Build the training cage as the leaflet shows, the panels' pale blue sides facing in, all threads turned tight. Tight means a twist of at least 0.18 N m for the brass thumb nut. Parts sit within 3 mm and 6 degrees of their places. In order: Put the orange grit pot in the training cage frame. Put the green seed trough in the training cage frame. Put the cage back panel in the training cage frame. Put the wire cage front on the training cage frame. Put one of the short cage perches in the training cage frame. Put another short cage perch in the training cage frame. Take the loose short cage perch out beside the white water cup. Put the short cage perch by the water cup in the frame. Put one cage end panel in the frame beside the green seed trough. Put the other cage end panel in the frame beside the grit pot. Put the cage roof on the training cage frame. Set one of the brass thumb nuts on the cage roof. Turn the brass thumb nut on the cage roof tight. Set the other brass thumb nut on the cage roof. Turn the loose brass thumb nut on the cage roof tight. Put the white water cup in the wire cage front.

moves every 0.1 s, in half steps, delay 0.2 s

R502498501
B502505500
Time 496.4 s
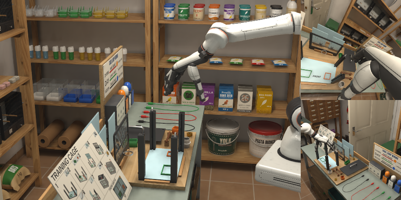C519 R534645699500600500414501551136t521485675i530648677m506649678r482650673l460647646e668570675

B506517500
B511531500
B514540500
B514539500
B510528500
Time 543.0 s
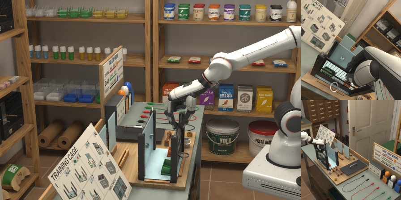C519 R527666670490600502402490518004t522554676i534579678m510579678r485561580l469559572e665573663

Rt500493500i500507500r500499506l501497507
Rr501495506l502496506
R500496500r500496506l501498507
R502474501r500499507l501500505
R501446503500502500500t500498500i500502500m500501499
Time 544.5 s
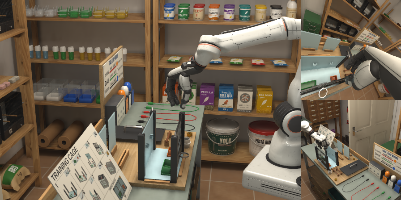C519 R528649686500600503442497581025t521544676i534589678m509589678r486557593l470555584e656571665

R502520548499566493500
R502520550498566495500
R503520551496566494500
R505518552495566496500
R503518551495564496500
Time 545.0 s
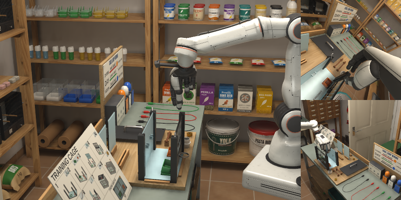C519 R528654698505600498500502600025t521544676i534589678m509589678r486557593l470555584e635569664

R505518552494566498500
R505520552496566499500
R506518550496564499500
R507518548496562500500
R507518548495564502500
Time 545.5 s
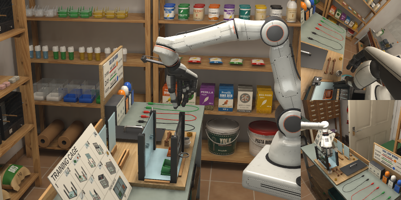C519 R529659711502599490558507581025t521544676i534589678m509589678r486557593l470555584e614572668

R507518548495564502500
R509518549495564502500
R509524547497564503500
R507534546498564506500
R507558542498556506500
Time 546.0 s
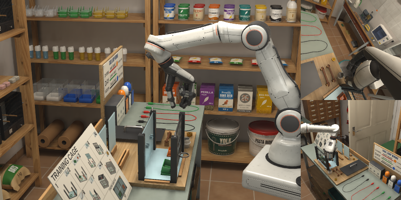C519 R530664724493599487594511531025t521544676i534589678m509589678r486557593l470555584e600578678

R507584535499548504500
R506602524499534504500
R505606515499520504500
R504596506499510502500
R504580501501504503500
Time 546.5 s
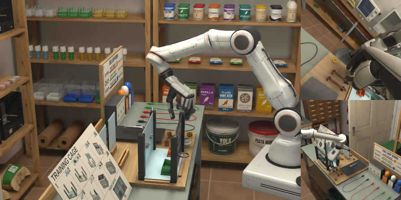C519 R530685734485598491598514486025t521544676i534589678m509589678r486557593l470555584e593585689

R503548499
R503514499
hold
hold
hold
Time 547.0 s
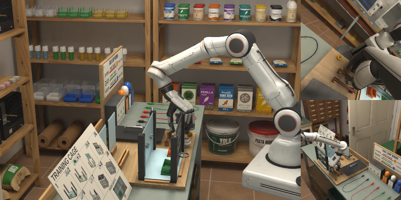C519 R530700735484598491597515483025t521544676i534589678m509589678r486557593l470555584e589589693

hold
hold
R503498497
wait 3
R500510500
R500522500t500502500i500497500m500497500
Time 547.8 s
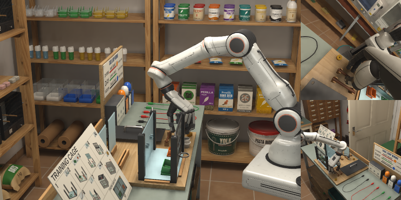C519 R530700734483598491597515483025t521544676i534589678m509589678r486557593l470555584e589588692

R500526500t500504500i500495500m500495500
R502524501i500495500m500495500
R500512500t500503500i500495500m500495500
R497502501499500502500t500503500i500495500m500495500
Rt500503501i500494500m500495500
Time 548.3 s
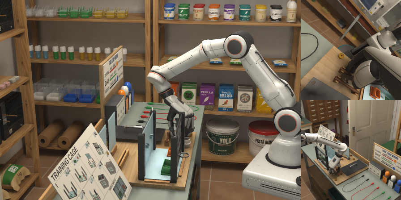C519 R530706734484598491597515483016t522547676i534584678m509584678r486557593l470555584e587590694

Rt500503501i500494500m500495500
Rt500504500i500494500m500499500
Rt500502499i499498499m500499499
Rt501516495i497492497m500492496r500500498l500500499
Rt503530488i496485493m499485492r500500496l501500496
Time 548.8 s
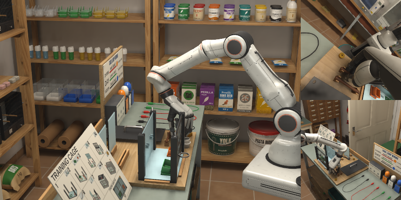C519 R530705734483598491597515483007t522550677i535578679m509579679r486557593l470555584e587591694

R503496499t505540482i495479491m498481490r500500496
R503486499r500500496l501501496
R503470499t505538483m499481490r500500496l501501496
R502440501r500501496
R502416501i497479491r500501496l500501497
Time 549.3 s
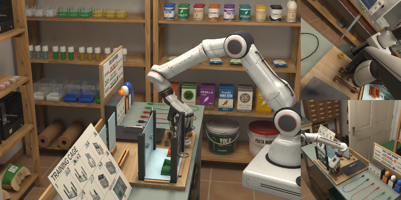C519 R530704734483598491597515483003t521553676i532578678m506578677r486557588l470556579e588590694

R501398498r500501496l500501497
R500392494499498497500
R497390486499492497500r499501497l500501497
R493396475499484497500
R487404458500474496500m501489495r499502498l500501498
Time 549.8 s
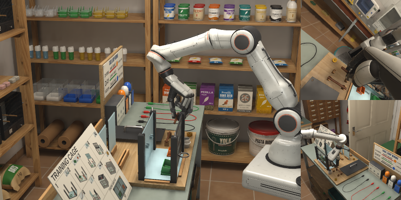C519 R529678733483598490598515484000t522555675i534576678m506577677r486558582l470558575e593585690

R479412440501462496500l500501499
R472440420502450494500t499495503i500500501m502504504r500498513l501497512
R467464405501442492500t499496503
R465488398501438492500t499498503i500500501
R465496393502434494500t500508497i498494498m500497498r500500501l500500501
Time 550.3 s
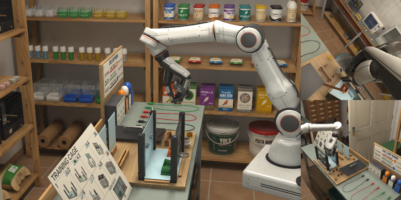C519 R524657718490599487598512518000t522561675i534574678m508571676r486557588l470556580e596581681

R474500414501448496500t500504499i499496499m500497499r500500496l501501496
R488500459501476498500t500501499i499497499m500499500
Rt500501500r500500496l501501496
Rr500501496l500501497
R504498501
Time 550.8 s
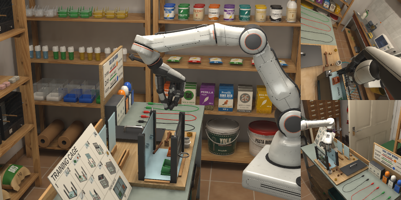C519 R517656698501599487582507557000t522559676i534573678m509572677r486557589l470556581e595580670

R504498501500500500500r500502498
R504498501
hold
hold
hold
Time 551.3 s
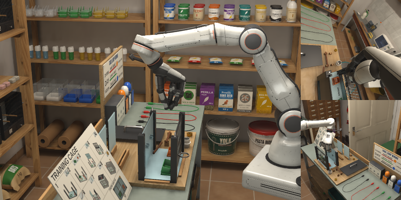C519 R518656699501599486582507557000t522559676i533573678m509572678r486559586l470557578e595580670

hold
R503496510500482500500i500498499
R502496518501462498500t500499500i500502500m500503500r500499502l501499501
R502504522503448497500t500492500i501508500m500510500r500498504l501498504
R503516525505438498500t499487500i501514501m500514500r500497505l501498504
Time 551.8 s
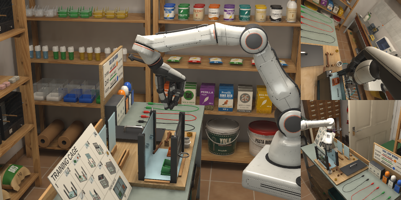C519 R517656700503599486576507564000t522559676i534573678m509572678r486559586l470557578e596579670

R505522526504436500500t500488500i500512500m500512500r500498504l500499504
R504522527504436500500r500500503
R504524527506436500500r500501502l500500502
R505524526506436500500r500501502
R506524524506436502500
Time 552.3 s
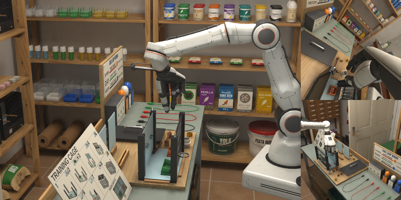C519 R518662707512599493528503596021t522546676i534588678m509588677r486556592l470555584e606575668

R507524526505436504500
R507524526507436505500
R506524528507434505500
R507526526505436504500
R509526527504436506500
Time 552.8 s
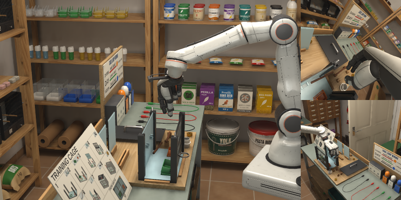C519 R519669715512599505467499594022t522545676i534588678m509588677r486557594l470555584e622570667

R509524527504436506500
R509522525504440506500
R506520522501454507500
R505514515501470507500
R504512512500478504500
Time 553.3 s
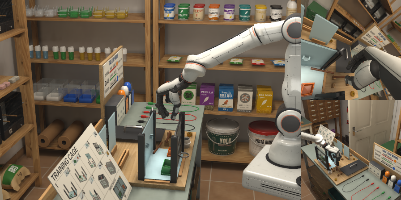C519 R520676722504599513420495560022t522545676i534588678m509588677r486557594l470555584e634569666

R504514510501478503500
R504514512501478503500
R502514512501480503500
R503518510499484502500
R504522506499486502500
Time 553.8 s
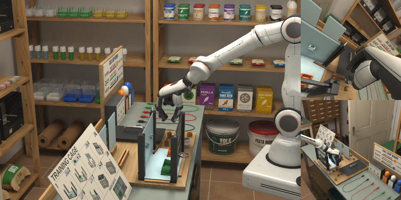C519 R520680725498599514409493541022t522545676i534588678m509588677r486557594l470555584e634569666

R504524506499486502500
R502524505499488502500
R501522507501488503500
R502522505501486503500
R502524505499486502500
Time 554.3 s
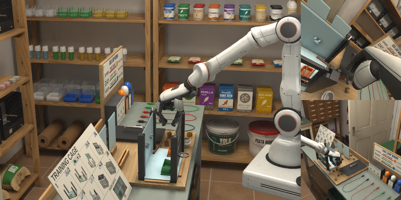C519 R520687727495599513405492528022t522545676i534588678m509588677r486557594l470555584e631569668

R502528505499488502500
R500540504502492501500
R501548503500494500500
R502536501
hold
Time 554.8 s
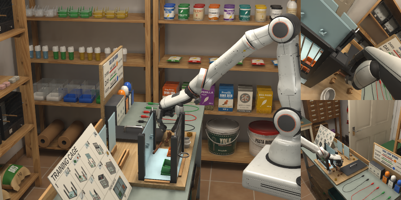C519 R520696728493599513402491518022t522545676i534588678m509588677r486557594l470555584e625570673

R502498501501500503500
hold
hold
R500510500
R501522498t500501500i500498500m500498500
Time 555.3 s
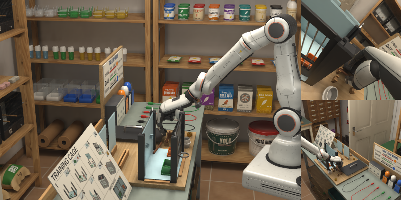C519 R520699729492599513402490517022t522545676i534588678m509588677r486557594l470555584e622571675

R501526498t500504500i500495500m500496500
R500522500
R497512501t499503500i500495500m500496500
R495502502t499503500i500495500m500496500
R496496500i500501500m500496501
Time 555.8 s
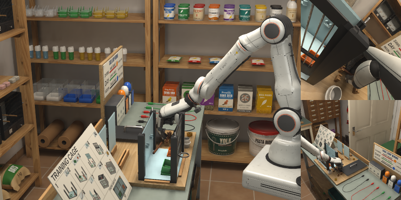C519 R519705729492599513402490517014t522549676i534584678m509584677r486557594l470555584e619572677

Rt500503501i500502500m500496501
Rt500503500m500495500
Rt501505498i499496499m500497498
Rt502520492i498489496m500491494r500501497l500501497
Rt504533486i497483494m499484491r500500496l501501496
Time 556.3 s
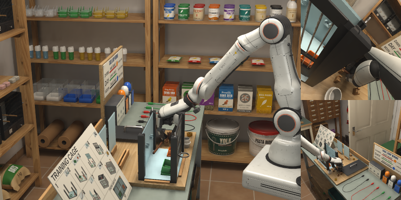C519 R518705729492599513402490517008t521551677i534583678m509579679r486557594l470555584e618572678

Rt504537483i497483493m498481490r500500496
R500486500t504536484r500500496l501501496
R500474500r500500496
R502458501r500501496l501501497
R503448499i496483493r499501496l500501497
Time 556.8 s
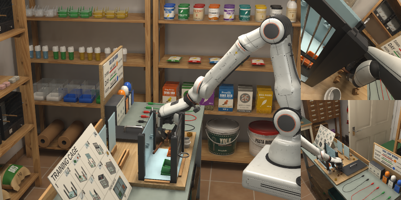C519 R518703729492599513402490517003t521554675i534579677m507578677r486557588l470557579e618572677

R501440498
R500440496500502500500m501482491r499501496l500501497
R500436496501504498500
R500434494499506497500r500501497l500501498
R500438489498508499500
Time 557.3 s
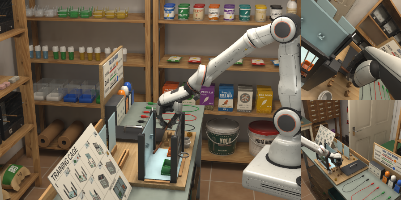C519 R518688728492599514402490518003t521554675i532579677m509578677r486558582l469558574e627570672

R500440485500510500500r500502499l500501499
R499440480499512497500
R498444478499516497500
R495456474499518497500r499502499
R495466470501520498500
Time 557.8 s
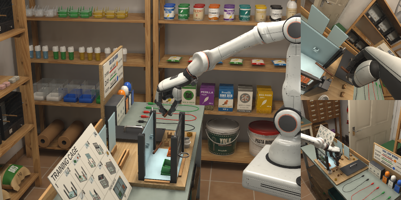C519 R517672724494599514404491527003t522554675i532579677m510578677r486560580l469560573e636569665

R495468470501520498500
R495466470499520497500
R493472463499526497500
R491480453499534497500
R488484448499536497500
